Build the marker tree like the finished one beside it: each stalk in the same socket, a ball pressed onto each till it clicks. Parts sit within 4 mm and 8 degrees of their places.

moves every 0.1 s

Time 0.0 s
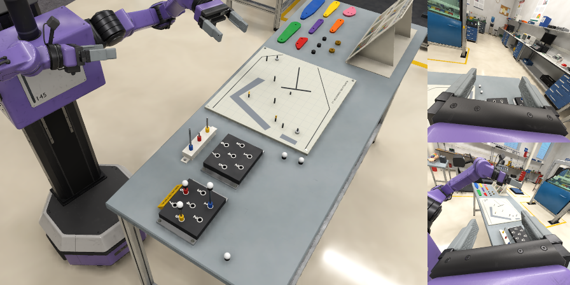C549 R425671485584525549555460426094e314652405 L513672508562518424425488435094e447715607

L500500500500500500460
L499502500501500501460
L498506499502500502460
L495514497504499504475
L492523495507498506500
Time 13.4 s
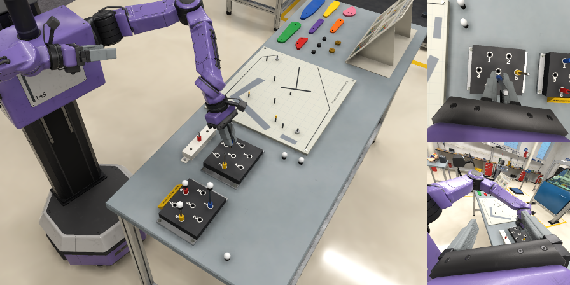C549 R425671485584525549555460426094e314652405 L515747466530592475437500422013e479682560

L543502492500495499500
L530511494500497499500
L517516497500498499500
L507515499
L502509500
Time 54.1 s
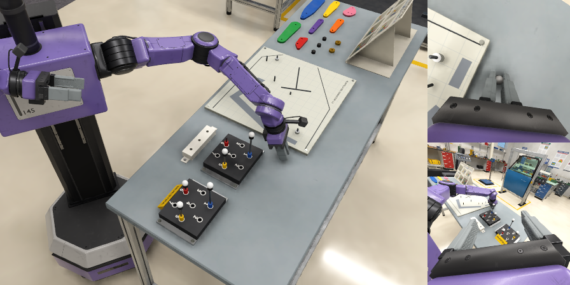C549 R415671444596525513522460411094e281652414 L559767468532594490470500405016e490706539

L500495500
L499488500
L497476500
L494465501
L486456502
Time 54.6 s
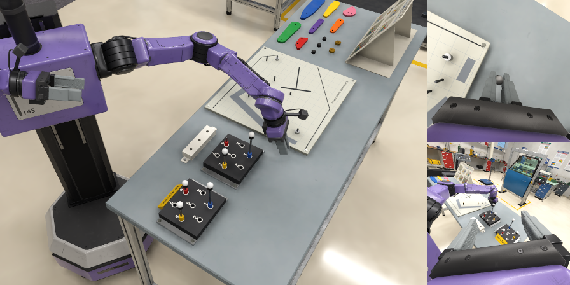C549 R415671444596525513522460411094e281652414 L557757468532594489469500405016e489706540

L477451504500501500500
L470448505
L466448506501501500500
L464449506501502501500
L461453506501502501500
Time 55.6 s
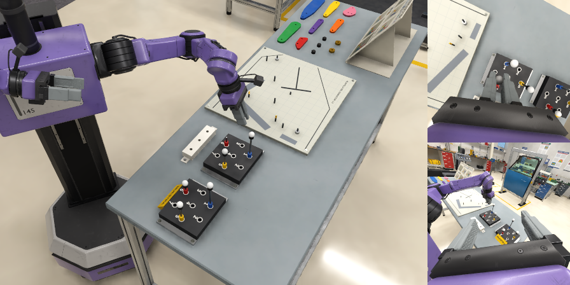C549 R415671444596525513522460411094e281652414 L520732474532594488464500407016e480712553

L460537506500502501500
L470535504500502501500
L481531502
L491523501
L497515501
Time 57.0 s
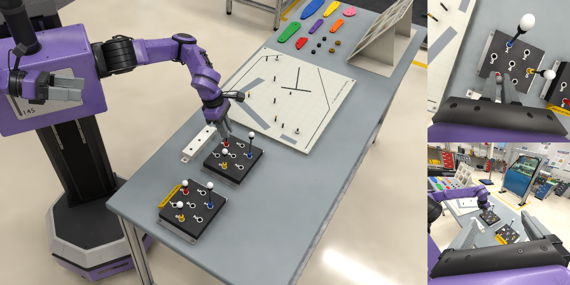C549 R415671444596525513522460411094e281652414 L509748476531594487462500407016e470720560

L501508500
L501509500
L500508500
L500506500
L500504500
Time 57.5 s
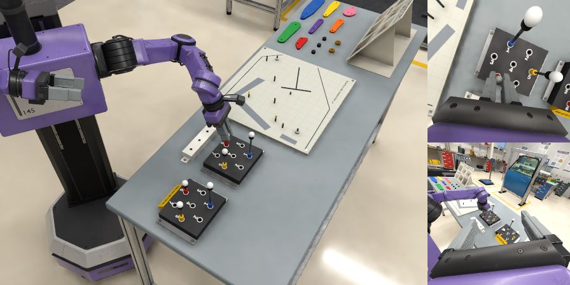C549 R415671444596525513522460411094e281652414 L510751476531594487462500407016e469722560

hold
hold
hold
L500507500
L501510501
L501514501
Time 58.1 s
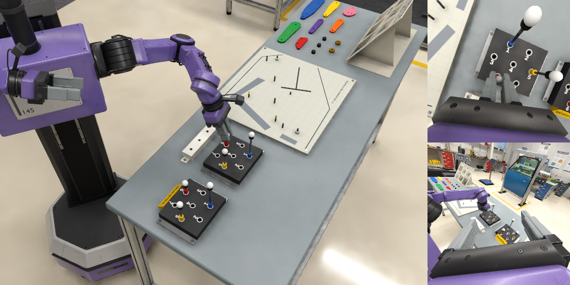C549 R414671444596524513522460411094e281652414 L510751476532594487462500407016e469722560

L502516501
L502516501
hold
L502511501
L501507501
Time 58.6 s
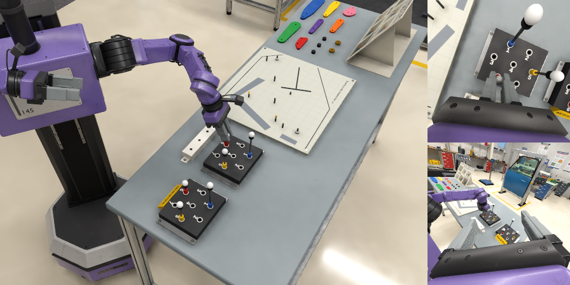C549 R414671444596524513522460411094e281652414 L510752476533594486462500407016e468722561

L500501500
L500495500
L500492500
L499491500
L499494500
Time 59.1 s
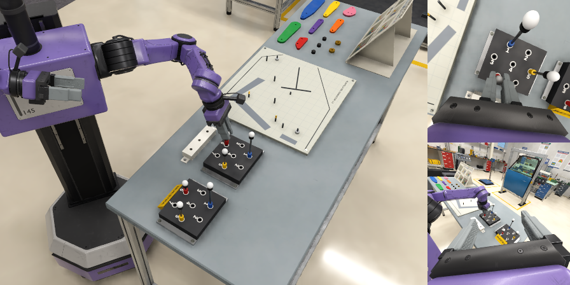C549 R415671444596525513522460411094e281652414 L510749476531594487462500407016e470721560

hold
hold
hold
hold
L499503500
L499505500
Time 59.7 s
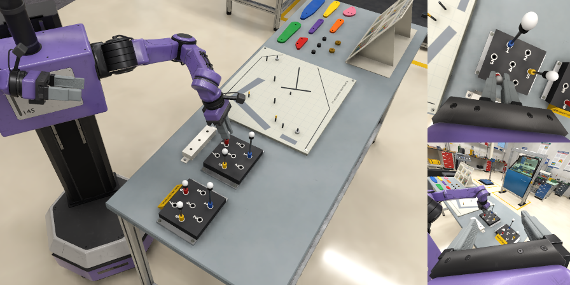C549 R415671444596525513522460411094e281652414 L510749476531594487462500407016e470721560

L500507500
L500506500
hold
L500501500500500500515
hold
hold
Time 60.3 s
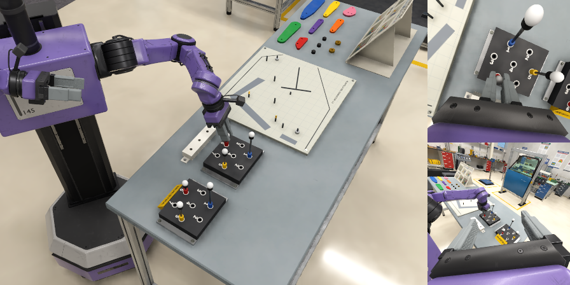C549 R415671444596525513522460411094e281652414 L510752476531594487462500407016e469721560

hold
hold
hold
hold
hold
L498495501
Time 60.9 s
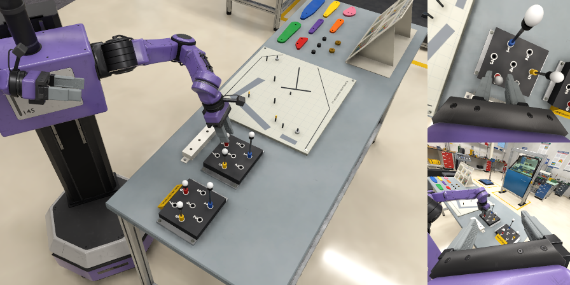C549 R415671444596525513522460411094e281652414 L510751476531594487462500407031e469721560

L496489502
L492478503
L489467504500500500529
L484456506
L481449507
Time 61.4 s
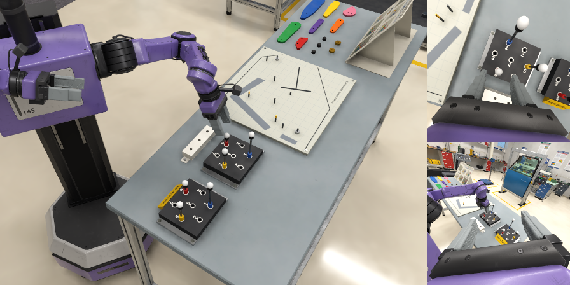C549 R415671444596525513522460411094e281652414 L506740477531594487462500407060e471718561

L480448508
L480451507
L483459506
L487468505
L491478504
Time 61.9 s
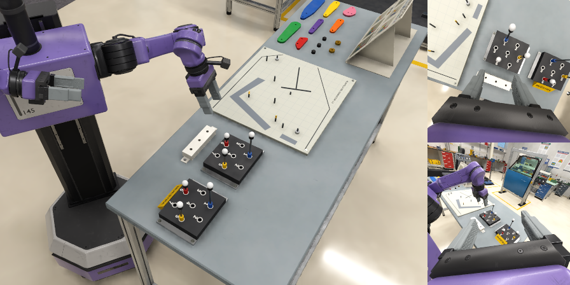C549 R415671444596525513522460411094e281652414 L497718481531594487462500407060e475710560

L494486502
L497493501
hold
hold
hold
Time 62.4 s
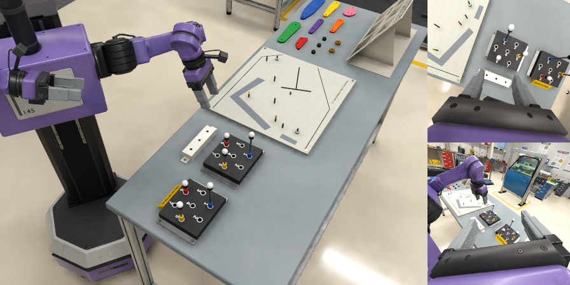C549 R415671444596525513522460411094e281652414 L496715481531594487462500407060e476708559

hold
hold
hold
hold
hold
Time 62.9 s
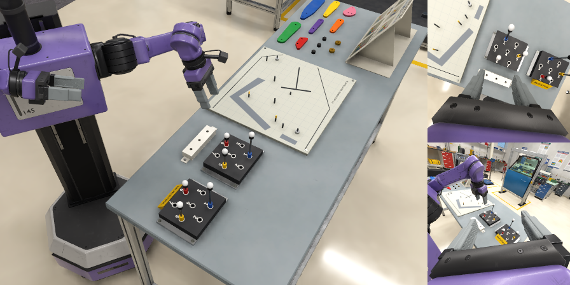C549 R415671444596525513522460411094e281652414 L496715481531594487462500407060e476708559

done
